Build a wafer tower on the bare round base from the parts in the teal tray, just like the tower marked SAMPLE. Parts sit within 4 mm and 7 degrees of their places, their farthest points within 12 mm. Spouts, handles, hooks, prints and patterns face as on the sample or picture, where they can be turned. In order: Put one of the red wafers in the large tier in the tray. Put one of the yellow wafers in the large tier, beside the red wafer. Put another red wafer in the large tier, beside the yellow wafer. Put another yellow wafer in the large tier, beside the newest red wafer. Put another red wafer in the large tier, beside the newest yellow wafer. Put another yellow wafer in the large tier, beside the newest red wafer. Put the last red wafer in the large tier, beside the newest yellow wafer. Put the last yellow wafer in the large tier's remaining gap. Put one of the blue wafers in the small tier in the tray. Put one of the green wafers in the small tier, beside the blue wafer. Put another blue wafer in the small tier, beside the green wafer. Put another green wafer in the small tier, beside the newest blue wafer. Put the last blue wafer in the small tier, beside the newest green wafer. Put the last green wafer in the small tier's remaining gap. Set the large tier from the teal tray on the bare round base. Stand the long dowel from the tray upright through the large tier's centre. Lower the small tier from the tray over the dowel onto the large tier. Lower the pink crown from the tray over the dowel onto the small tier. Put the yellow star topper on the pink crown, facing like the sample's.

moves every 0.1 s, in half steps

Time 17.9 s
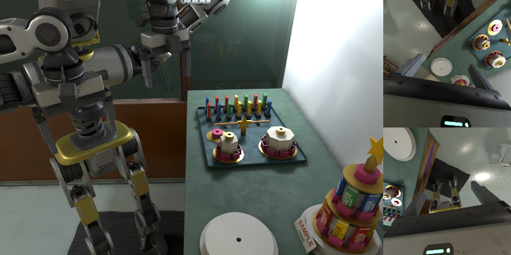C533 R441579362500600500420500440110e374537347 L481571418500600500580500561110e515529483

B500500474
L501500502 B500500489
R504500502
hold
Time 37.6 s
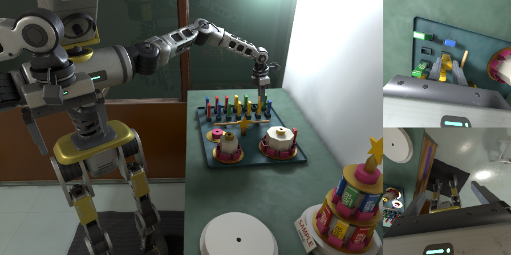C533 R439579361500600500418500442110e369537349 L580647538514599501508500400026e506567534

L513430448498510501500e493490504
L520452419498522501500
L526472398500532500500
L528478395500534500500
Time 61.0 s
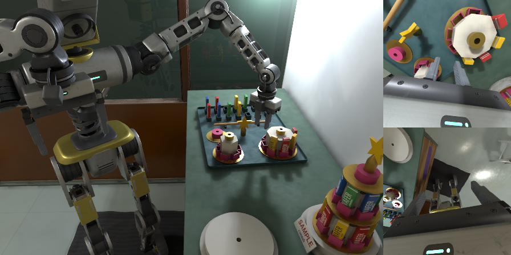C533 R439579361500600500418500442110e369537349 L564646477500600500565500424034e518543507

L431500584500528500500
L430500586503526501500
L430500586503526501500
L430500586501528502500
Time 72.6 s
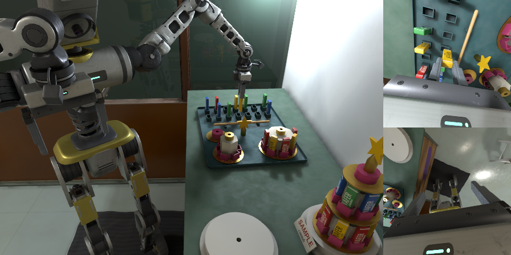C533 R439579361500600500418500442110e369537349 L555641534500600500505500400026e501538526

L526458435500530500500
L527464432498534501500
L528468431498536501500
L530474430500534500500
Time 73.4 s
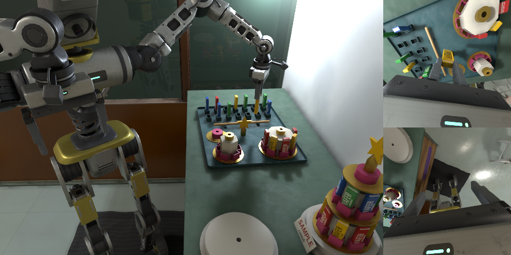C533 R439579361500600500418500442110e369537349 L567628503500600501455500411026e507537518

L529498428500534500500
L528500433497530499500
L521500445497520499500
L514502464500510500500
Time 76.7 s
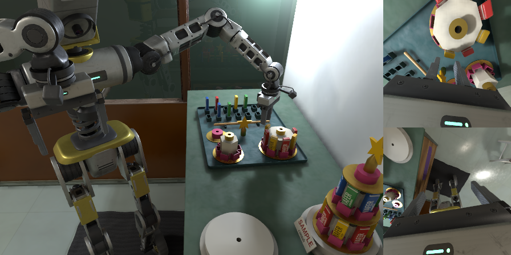C533 R439579361500600500418500442110e369537349 L572647489499600501439500421035e519554514

L445478583502474503500
L439494592502468506500
L437500593503468508500
L439500592504468507500
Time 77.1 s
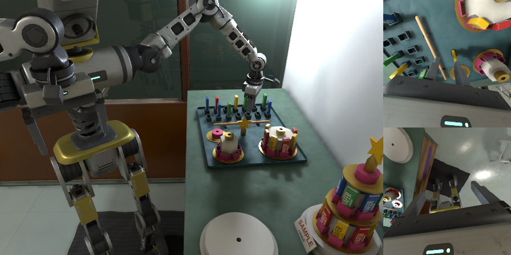C533 R439579361500600500418500442110e369537349 L558645509495600501459499409035e511541518

L439500592503468505500
L436500591502468506500
L436502591502468506500
L437502590502468506500
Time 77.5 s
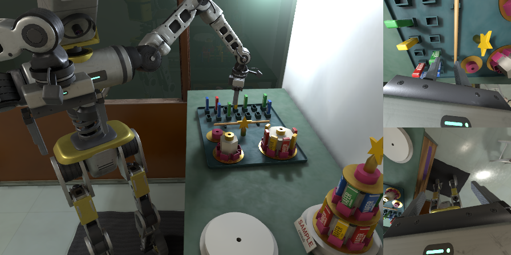C533 R439579361500600500418500442110e369537349 L544646529491600501483499401035e503536522

L439500592502470506500
L439500589502470506500
L444500581502472506500
L452502568502478506500
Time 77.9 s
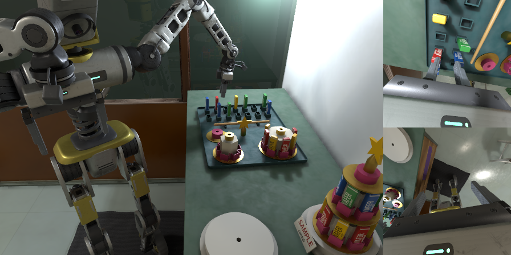C533 R439579361500600500418500442110e369537349 L531646548487599499505500400035e497536527

L469506547501488504500
L485512527
L492514510
L497512502
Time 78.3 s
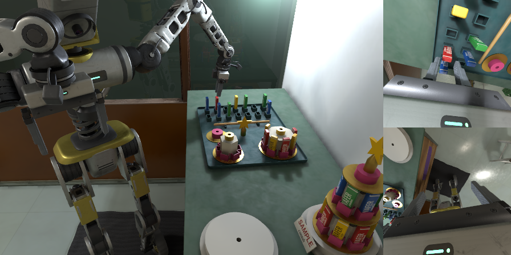C533 R439579361500600500418500442110e369537349 L528648553486599498508500400035e496538530

L500506500
hold
hold
hold
L500506500
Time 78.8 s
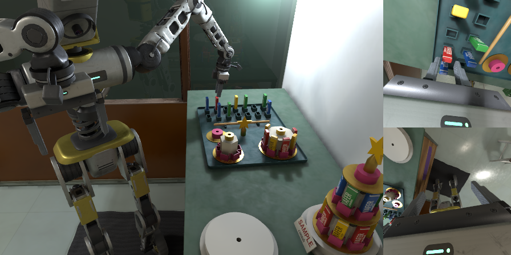C533 R439579361500600500418500442110e369537349 L528649553486599499508500400035e496539530

L500514500
L500524500
L500528500
L500524500
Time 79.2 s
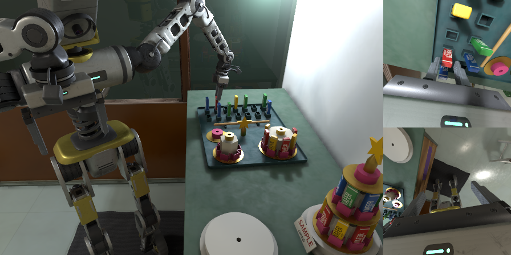C533 R439579361500600500418500442110e369537349 L528654553486599499508500400035e498542531

L500516500
hold
hold
hold
L500500500500500500489
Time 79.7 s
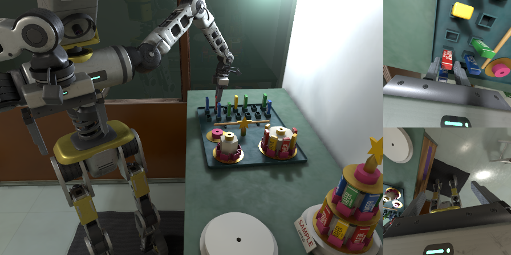C533 R439579361500600500418500442110e369537349 L528655553486599499508500400035e499543531

hold
hold
hold
L500490500
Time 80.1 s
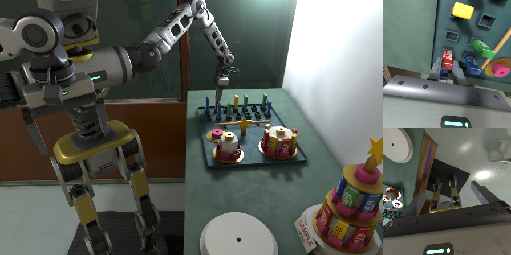C533 R439579361500600500418500442110e369537349 L528655553486599499508500400026e499543531

L500474500
L502446499
L506418494500498500500
L510410486500490500500
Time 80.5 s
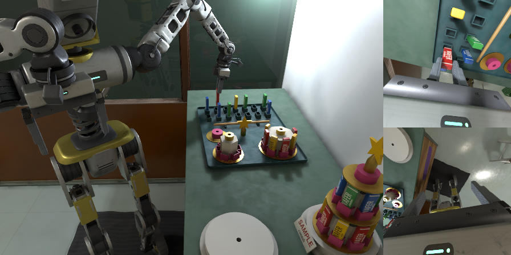C533 R439579361500600500418500442110e369537349 L529641552486599499510500400026e495535529

L519424478500476500500
L528442469500466500500
L535454462500464500500
L539466457500464500500
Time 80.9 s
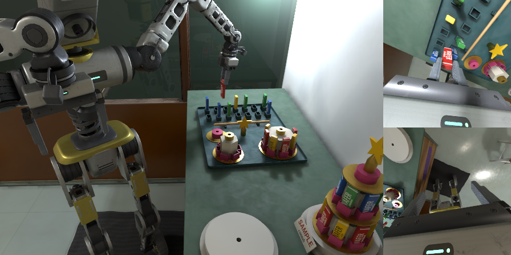C533 R439579361500600500418500442110e369537349 L535629545487599496534501406026e493528523

L543478452500462500500
L545488448498462501500
L547494447497464499500
L548496449499464498500
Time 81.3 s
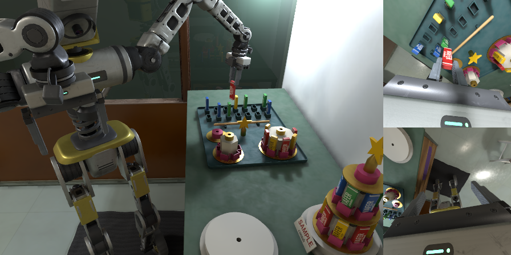C533 R439579361500600500418500442110e369537349 L546626533489599492559500419026e499527517

L546496450500464500500
L546496450500464500500
L547498447500464500500
L548498449500464500500
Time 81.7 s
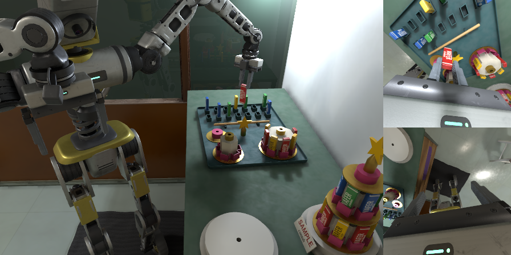C533 R439579361500600500418500442110e369537349 L556625522491599489579501439026e505528510

L548498449500462500500
L548498449499462498500
L546498450499464498500
L546500450500464500500
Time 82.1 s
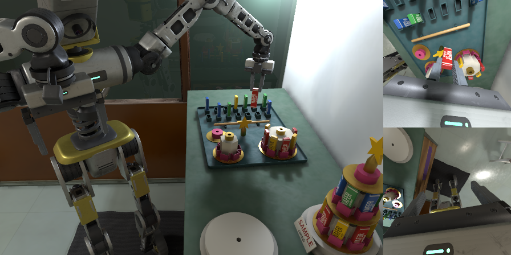C533 R439579361500600500418500442110e369537349 L566625511495599487593500464026e510530504

L548504449500464500500
L548506449500464500500
L546506450500464500500
L546508450499464498500
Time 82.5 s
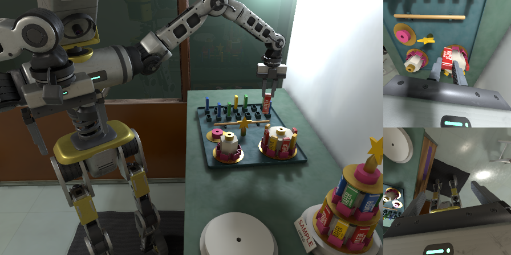C533 R439579361500600500418500442110e369537349 L577626499498599486600501491026e517534497

L546508450499464498500
L540508459500472500500
L529508471500486500500
L517508482
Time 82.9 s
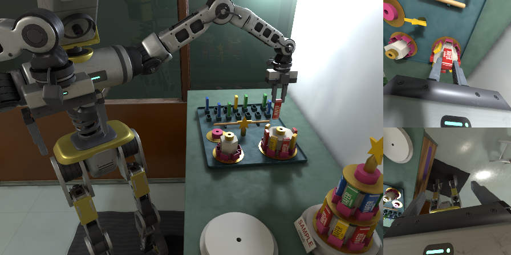C533 R439579361500600500418500442110e369537349 L585628491500599486600501508026e521539490

L507508493
L502506499
hold
hold
hold
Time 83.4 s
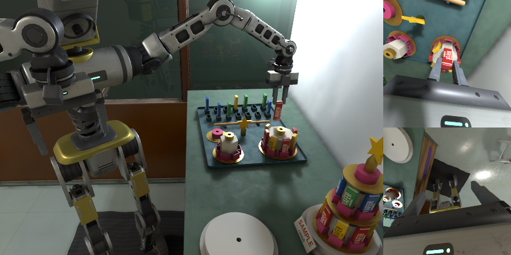C533 R439579361500600500418500442110e369537349 L585629491501599486600500508026e522540490

L500516500
L502536499
L501558497
L501570497
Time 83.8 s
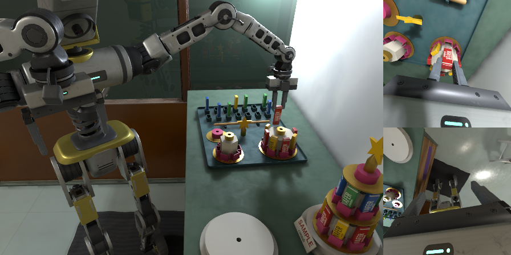C533 R439579361500600500418500442110e369537349 L585637490501599486600500508026e524544491

L499564498
L500548500
L500540500
L500536500
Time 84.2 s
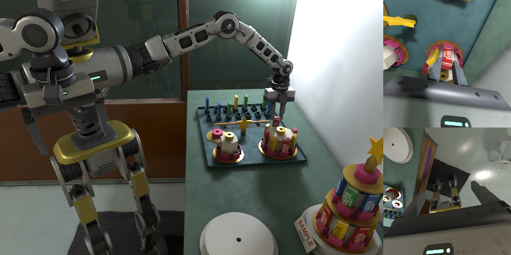C533 R439579361500600500418500442110e369537349 L585649490501599486600500508026e527552491

L500532500
L500526500
L500514500
L502504499
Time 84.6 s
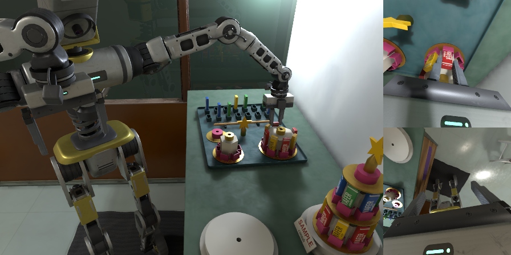C533 R439579361500600500418500442110e369537349 L585654490501599486600500508026e528556492

hold
hold
L500500500500500500509
hold
